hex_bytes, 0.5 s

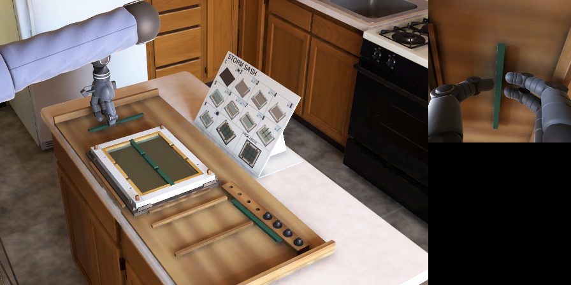R -391 1115 1861, 0 100 0, -56 0 83, 18, tips 0 -21 158, 15 20 161, -15 20 161. Base. Camera 1150, 0 54 84, 100 -1 0

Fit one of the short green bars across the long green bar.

80D7F787D800800800E10800800800800800800800800800800800800
